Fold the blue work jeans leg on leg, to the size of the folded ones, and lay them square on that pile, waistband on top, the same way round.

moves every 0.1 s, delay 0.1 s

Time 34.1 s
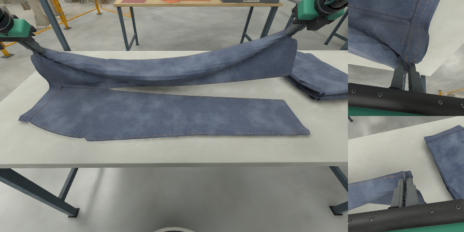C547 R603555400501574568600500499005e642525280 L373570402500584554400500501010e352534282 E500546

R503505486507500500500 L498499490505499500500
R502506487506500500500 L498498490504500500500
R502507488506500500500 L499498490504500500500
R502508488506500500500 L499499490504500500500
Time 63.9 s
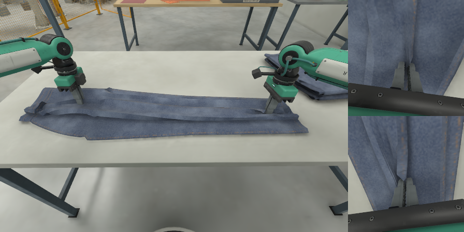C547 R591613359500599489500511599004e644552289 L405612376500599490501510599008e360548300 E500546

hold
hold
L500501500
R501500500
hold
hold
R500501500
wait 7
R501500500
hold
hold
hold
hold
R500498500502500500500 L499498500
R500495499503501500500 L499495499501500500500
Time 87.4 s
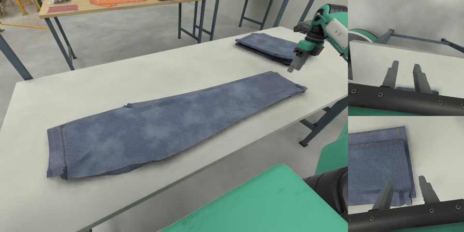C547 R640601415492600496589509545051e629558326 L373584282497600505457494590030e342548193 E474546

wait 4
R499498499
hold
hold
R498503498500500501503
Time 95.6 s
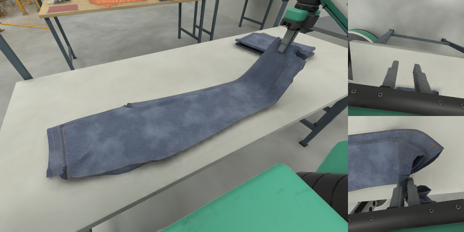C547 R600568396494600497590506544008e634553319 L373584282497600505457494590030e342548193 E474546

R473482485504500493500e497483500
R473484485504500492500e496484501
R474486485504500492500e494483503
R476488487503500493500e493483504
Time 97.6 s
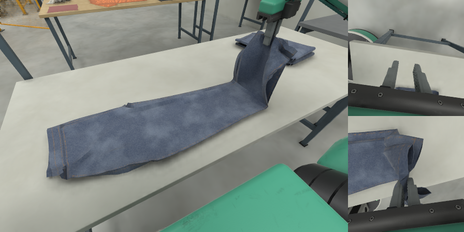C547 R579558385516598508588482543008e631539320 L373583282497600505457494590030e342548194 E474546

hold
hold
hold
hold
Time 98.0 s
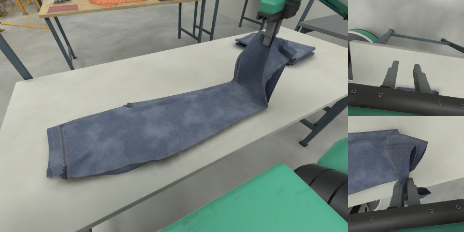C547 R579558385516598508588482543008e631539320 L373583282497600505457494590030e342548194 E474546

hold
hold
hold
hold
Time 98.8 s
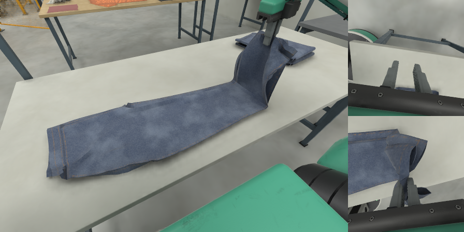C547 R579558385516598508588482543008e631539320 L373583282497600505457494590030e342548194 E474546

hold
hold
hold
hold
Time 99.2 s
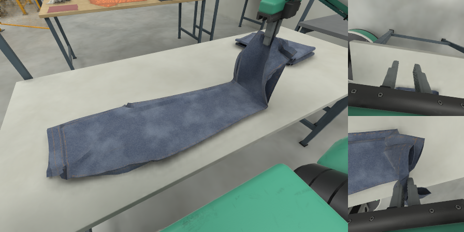C547 R579558385516598508588482543008e631539320 L373583282497600505457494590030e342548194 E474546

hold
hold
hold
hold
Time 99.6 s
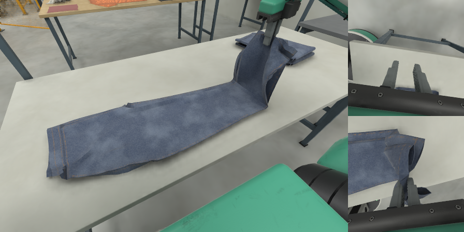C547 R579558385516598508588482543008e631539320 L373583282497600505457494590030e342548194 E474546

hold
hold
R496498497500500499500
R491498494501500497500
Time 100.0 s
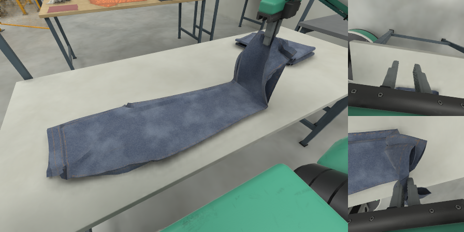C547 R579558385516598508588482543008e630539321 L373583282497600505457494590030e342548194 E474546

R484499491502500496500
R479499489503500495500
R474499487503500494500
R471499486504500492500e486481508
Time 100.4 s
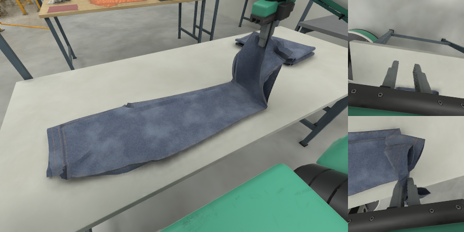C547 R573558383521597510587477543008e629536322 L373583282497600505457494590030e342548194 E474546

R471500485504500492500
R471500484504500492500
R471502485504500492500
R471504485504500492500
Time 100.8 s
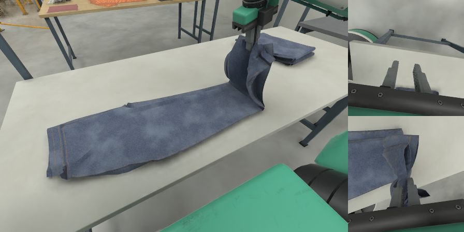C547 R561558377532593515584464541007e623529326 L373583282497600505457494590030e342548194 E474546

R471507485504500492500e476479511
R472509485504500493500e474475508
R473511486503500493500e472472507
R474513486503500493500e470477509
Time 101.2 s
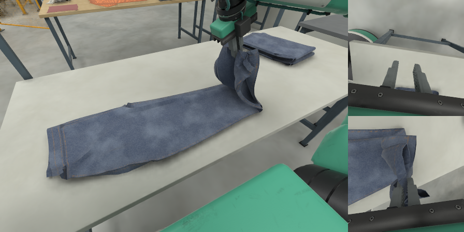C547 R549561372543588521579452539007e613520330 L373583282497600505457494590030e342548194 E474546

R475516486504500492500e467482512
R475517487504500493500e466487514
R476516488504500493500e464488514
R476517487503500493500e461489514
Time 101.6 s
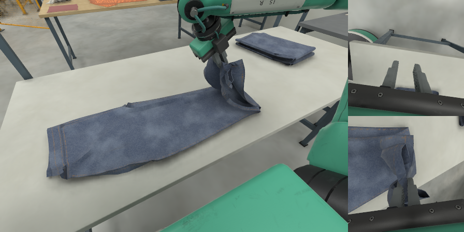C547 R538568367552582525573442536007e600512335 L373583282497600505457494590030e342548194 E474546

R477519487503500493500
R478520488504499493500
R479522489504499493500
R480522489503500493500e455498512
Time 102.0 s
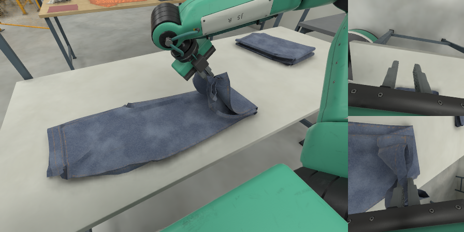C547 R528576362561574529566433533007e584509340 L373584282497600505457494590030e342548194 E474546

R480523489503500493500e450491505
R481524490504500494500e450492503
R482525490504500494500e451500505
R483526490503500494500
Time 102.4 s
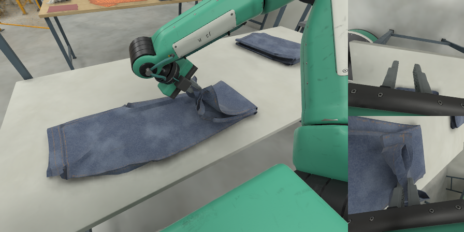C547 R520586358568566533559425529007e564506343 L373584282497600505457494590030e343548194 E474546

R484527491503500494500
R485526492503500494500
R487524493502500495500
R489522494502500496500
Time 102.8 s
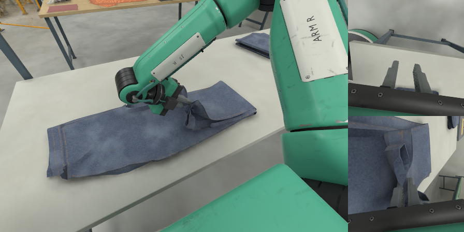C547 R512597354574558536552418525007e546511347 L373584282497600505457494590030e343548193 E474546

R493517495502500497500
R496512497
R498505498
R500501499500500500500
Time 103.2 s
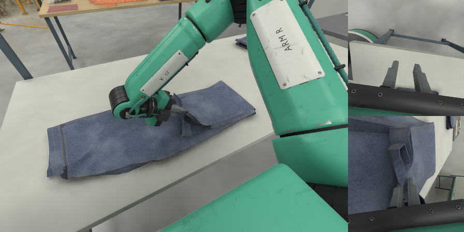C547 R509605353576553537547415524007e536517349 L373584282498600505457494590030e343548193 E474546

hold
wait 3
R502500500
hold
hold
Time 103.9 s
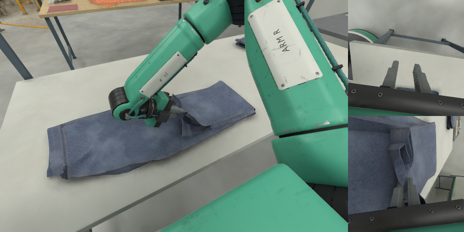C547 R509605353576553537547415524007e536517349 L373584282498600505457494590030e343548193 E474546

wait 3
R500500499
R498501498501500500509
R497501497
R498499497500500500509
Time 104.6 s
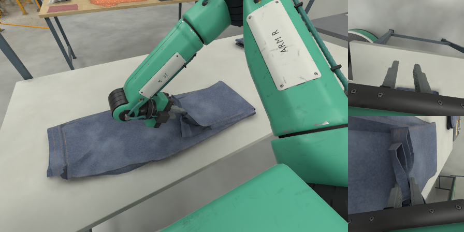C547 R508606352576553537547415523016e535517349 L373584282498600505457494590030e343548193 E474546

R498498497499500501500
R496498497499500502500
R491500495499500503500
R485501492498500504500
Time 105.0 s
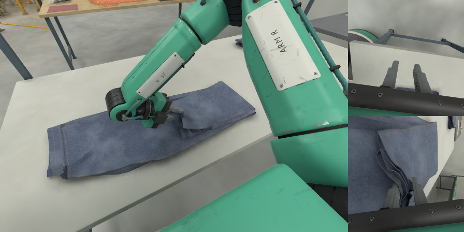C547 R506605351576554537549416524024e534517349 L373584282498600505457494590030e343548194 E474546

R481501489498500505500
R479500488497500506503
R476498487496500508500
R475495488496500508500
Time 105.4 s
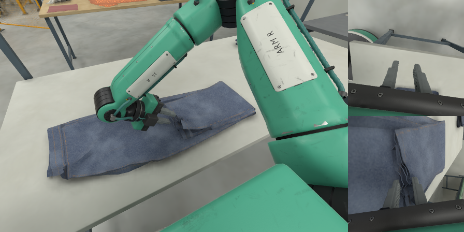C547 R497606347571561535555421527024e531518348 L373584282498600505457494590030e343548194 E474546

R481493490497500507500
R487491494497500505505
R487487495497500506500
R482483493496500507503
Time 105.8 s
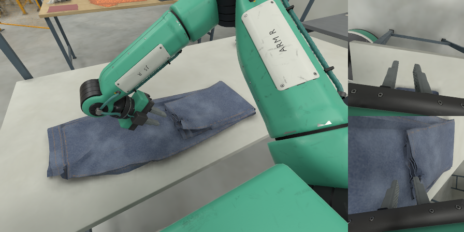C547 R489603344565569532562428531029e530517348 L373584282498600505457494590030e343548194 E474546

R477480491496500509500e500491495
R473478490495500510504e499491494
R471478490495500511500
R470479490494500511504
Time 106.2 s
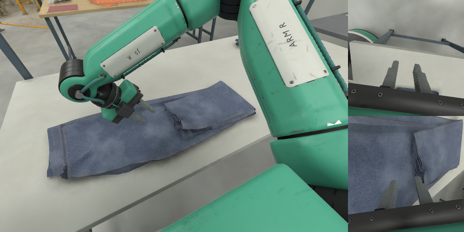C547 R479594340555579527571438535036e530513346 L373583282498600505457494590030e343548194 E474546

R469479490494500511500
R469480489495500511503
R471482490495500510500
R475485491496500509500
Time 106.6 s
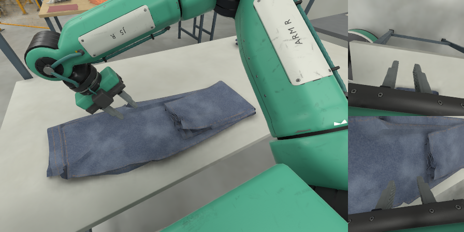C547 R464585336541589520580455539043e529512344 L373583282498600505457494590030e343548194 E474546

R481490493497500507500
R488493495498500505500
R494496498
R499498499499500501503
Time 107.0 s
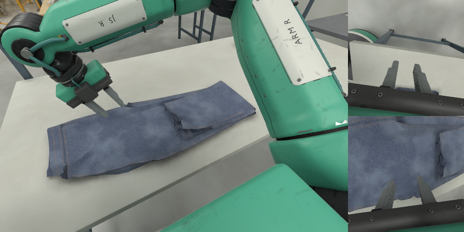C547 R457582334534592517583462541043e527512344 L373583282498600505457494590030e343548194 E474546

hold
hold
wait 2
R496499498500500501500
R490500496500500503500
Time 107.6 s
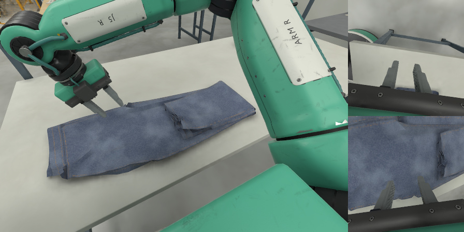C547 R457582334534593516583462541046e527512344 L373583282498600505457494590030e343548194 E474546

R482500494499500504500
R477500493498500504503
R471501491497500505500
R467502489497500506504
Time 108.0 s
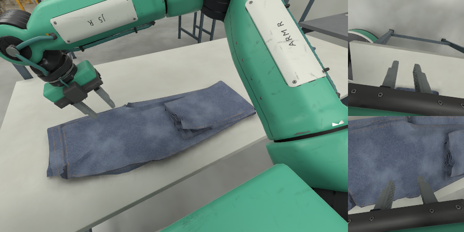C547 R449582332529595515585467542046e520514343 L373583282498600505457494590030e343548194 E474546

R466503488497500506500
R466504488497500506506e476507493
R466505488497500507500
R466505488497500507500
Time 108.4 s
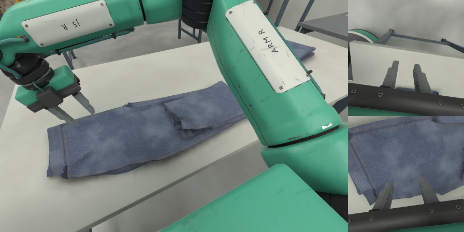C547 R434585327521597510587476543052e511517340 L373584282498600505457494590030e343548194 E474546

R467508489497500506500
R468512490498500505500
R472517490498500505500
R475522490498500505500
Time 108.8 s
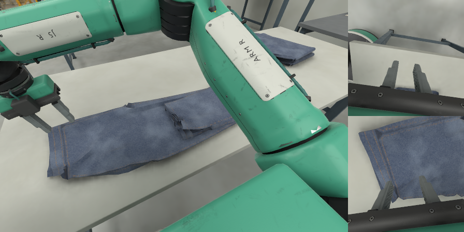C547 R421588324515599507589484543052e504521338 L373584282498600505457494590030e343548194 E474546

R480523493498500504500
R484521494499500503503
R489515496500500503500
R493511496500500502500
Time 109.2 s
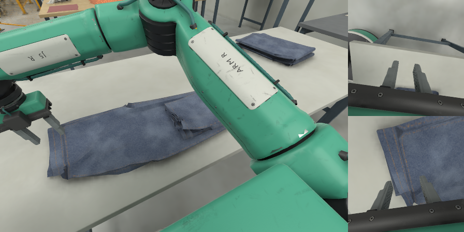C547 R412597321510599505589489544055e497528336 L373584282498600505457494590030e343548194 E474546

R497505498
hold
hold
hold
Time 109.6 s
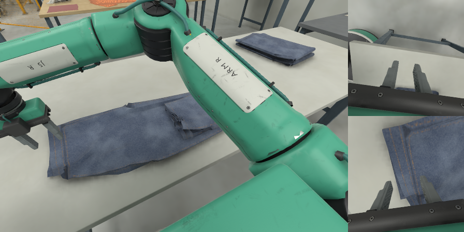C547 R410601320508600505589491544055e495530336 L373584282498600505457494590030e343548194 E474546

hold
R500503499499500501500
R500508499499500501497
R500511499
R500511499
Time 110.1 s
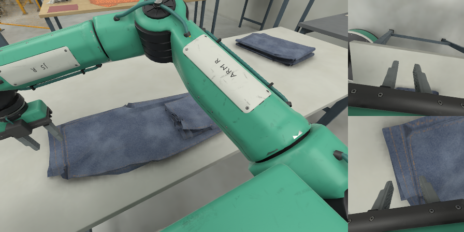C547 R409603320507600504589492544052e495531336 L373584282498600505457494590030e343548194 E474546

R500510499
R500510499
R500510499
R500511498
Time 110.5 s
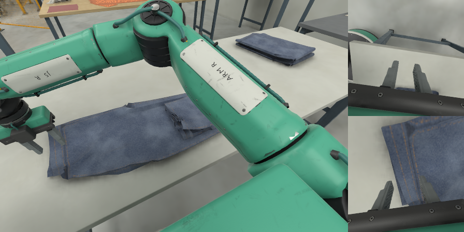C547 R409608320507600504589492544052e494534337 L373584282498600505457494590030e343548194 E474546

R500510498
R500509499
R500506499
R501502499
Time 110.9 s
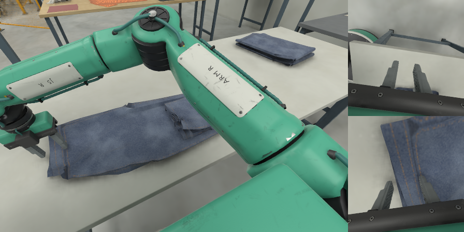C547 R408612319507600504589492544052e493536337 L373584282498600505457494590030e343548194 E474546

hold
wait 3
R501500500
R501501500
R502502500
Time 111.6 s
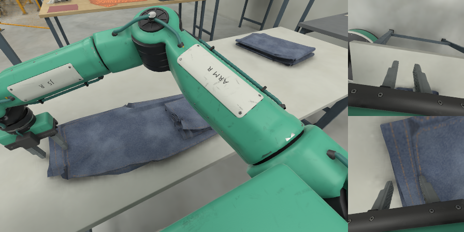C547 R408613319507600504589492544052e493537337 L373584282498600505457494590030e343548194 E474546

R502503500
R501503500
R501502499
hold
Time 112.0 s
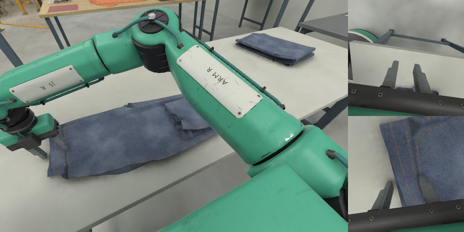C547 R408614319507600504589492544052e492537337 L373584282498600505457494590030e343548194 E474546

R502502500
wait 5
R502501500500500500494
hold
R503501500500500500493
